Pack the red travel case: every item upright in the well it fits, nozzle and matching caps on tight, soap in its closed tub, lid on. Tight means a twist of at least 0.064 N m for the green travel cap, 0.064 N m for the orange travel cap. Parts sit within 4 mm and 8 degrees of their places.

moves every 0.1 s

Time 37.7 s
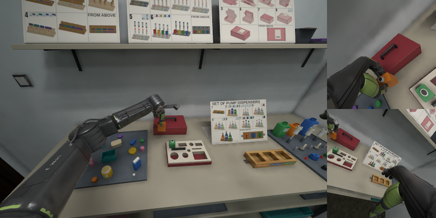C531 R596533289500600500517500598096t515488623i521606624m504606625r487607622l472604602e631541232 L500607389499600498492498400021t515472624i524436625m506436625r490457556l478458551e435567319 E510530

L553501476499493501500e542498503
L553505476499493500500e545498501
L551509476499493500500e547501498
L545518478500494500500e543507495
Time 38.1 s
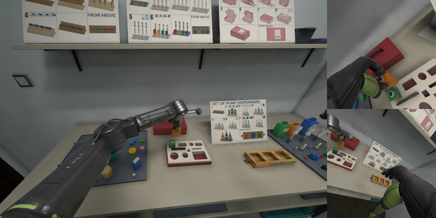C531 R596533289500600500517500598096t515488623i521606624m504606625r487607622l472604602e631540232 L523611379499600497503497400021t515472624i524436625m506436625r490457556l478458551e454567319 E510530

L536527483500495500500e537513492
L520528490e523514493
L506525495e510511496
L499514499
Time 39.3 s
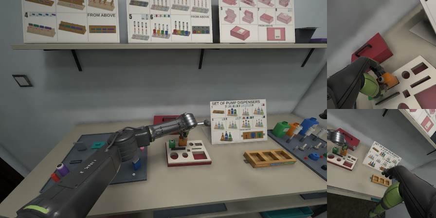C531 R596533289500600500517500598096t515488623i521606624m504606625r487607622l472604602e631540232 L532625376500600497507497400021t515472624i524436625m506436625r490457556l478458551e464574316 E510530

L499502499
L499503499
L498504499
hold
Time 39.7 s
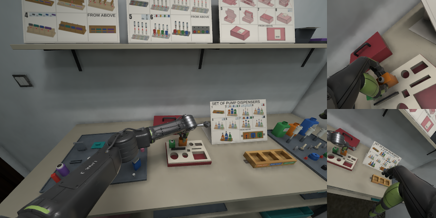C531 R596533289500600500517500598096t515488623i521606624m504606625r487607622l472604602e631540232 L531627376500600497506497400021t515472624i524436625m506436625r490457556l478458551e464575316 E510530

L499500499
hold
hold
L498505499
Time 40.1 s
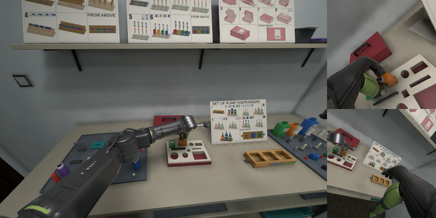C531 R596533289500600500517500598096t515488623i521606624m504606625r487607622l472604602e631540232 L532628376500600497506497400021t515472624i524436625m506436625r490457556l478458551e464575316 E510530

L498511499
L499511499
L499507499t502487497i499507498m500505498
Lt501496499i500502499m500502499
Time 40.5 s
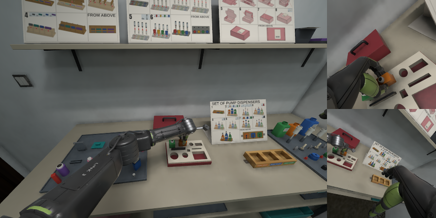C531 R596533289500600500517500598096t515488623i521606624m504606625r487607622l472604602e631540232 L532632376500600497506497400021t515472624i524436625m506436625r490457556l478458551e465577315 E510530

L498500499t500501500i500499500m500499500
Lt500503500i500497500m500497500
Lt500503500i500497500m500497500
hold
Lt500501500i500497500m500498500r500501502l500501501
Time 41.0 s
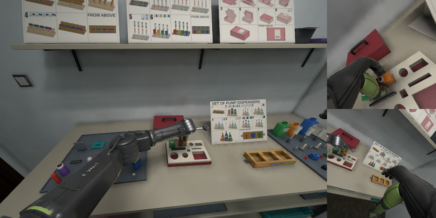C531 R596533289500600500517500598096t515488623i521606624m504606625r487607622l472604602e631540232 L532632376500600497506497400028t515476624i524433625m506432625r490457556l478458551e465578315 E510530

Lm500498500r500503503l501503503
Lr500502506l500501504
Lr500501504l500501503
Lt500501500l501501505
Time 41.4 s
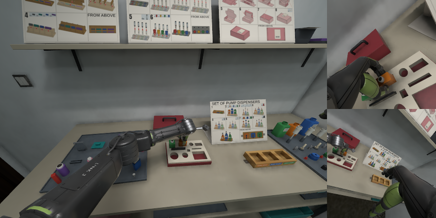C531 R596533289500600500517500598096t515488623i521606624m504606625r487607622l472604602e631540232 L531632376500600497506497400031t515476624i524430625m506430625r490460561l478460554e465578315 E510530

Lr500500502
Lr500500502l501500504
L499497499r500500502l500500502
L499491499r500500502
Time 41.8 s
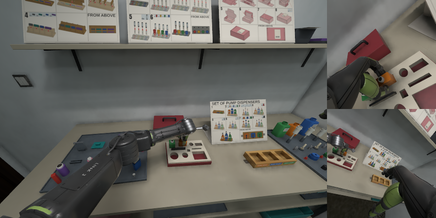C531 R596533289500600500517500598096t515488623i521606624m504606625r487607622l472604602e631540232 L531632376500600497506497400031t515477624i524430625m506430625r490460564l479461559e465577315 E510530

L499483499r500500502
L497480499500499500500r500500502
L493481499
L480487499500498500500
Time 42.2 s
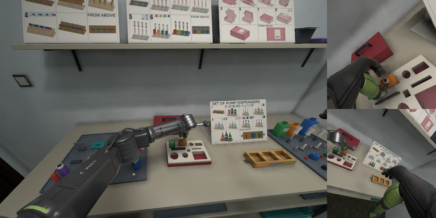C531 R596533289500600500517500598096t515488623i521606624m504606625r487607622l472604602e631540232 L530625376500600497507497400031t515477624i524430625m506430625r490460566l479461559e463575316 E510530

L464491501501496500500t500507500i500493500m500493500
L448495502501494500500t500510500i500489500m500489500e455499505
L438497502500493500500e448499502
L434498501500493500500e447501498
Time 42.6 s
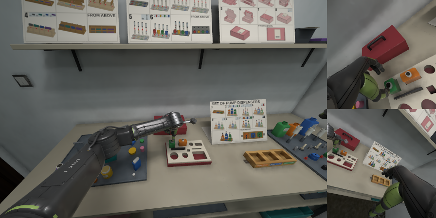C531 R595533289500600500517500598096t515488623i521606624m504606625r487607622l472604602e631540232 L510623377500600498515498401049t515485624i524421625m506421625r490460566l479461560e444574318 E510530

L434499501500493500500e448501494
L434499502500492500500e451500491
L434499502500492500500e453499488
L434499502500493500500e455498485
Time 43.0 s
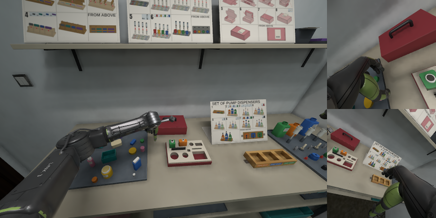C531 R596533289500600500517500598096t515488623i521606624m504606625r487607622l472604602e631540232 L482622378500600499527499404052t515487624i524420625m506419625r490460566l479461560e422574314 E510530

L434499502500493500500e457497482
L433499502500492500500e460497480
L434500501500492500500e463497479
L434502501500493500500e466497478
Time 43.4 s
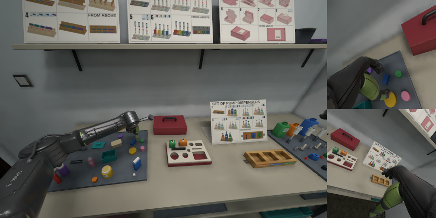C531 R596533289500600500517500598096t515488623i521606624m504606625r487607622l472604602e631541232 L453623379501600499538499407052t515487624i524420625m506419625r490460566l479461560e403573305 E510530

L434505502501493500500e470495479
L437511502501492501500e475498479
L443517501500493501500
L460524501500496500500
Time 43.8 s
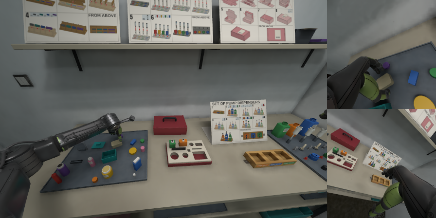C531 R596533289500600500517500598096t515488623i521606624m504606625r487607622l472604602e632541232 L426628381500600499547499412052t515487624i524419625m506419625r490460566l479461560e392573296 E510530

L477526500501497500500
L490516499
hold
hold
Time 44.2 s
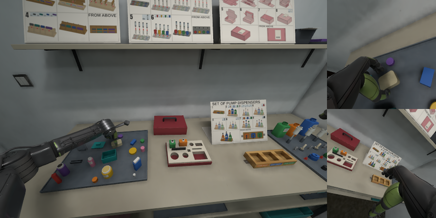C531 R596533289500600500517500598096t515488623i521606624m504606625r487607622l472604602e632541232 L420636381500600500550500413052t515487624i524419625m506419625r490460566l479461560e391575294 E510530

hold
L500499499
hold
L500503500500501500500
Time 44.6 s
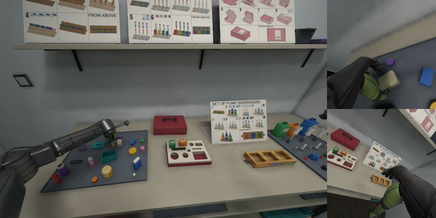C531 R596533289500600500517500598096t515488623i521606624m504606625r487607622l472604602e632541232 L420636381500600500550500413052t515487624i524419625m506419625r490460566l479461560e391575294 E510530

L500510501500502500500
L500514501
L500512500500501500500
L500507500500501500500
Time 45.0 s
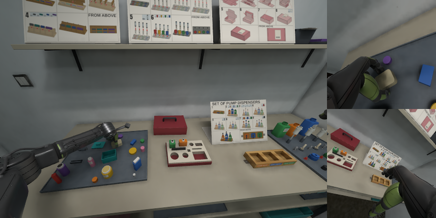C531 R596533289500600500517500598096t515488623i521606624m504606625r487607622l472604602e632541232 L420641381500600500548500412052t515487624i524419625m506419625r490460566l479461560e392577295 E510530

hold
hold
L500499499t500495500i500505500m500504500
hold
Lt500495500i500505500m500504500
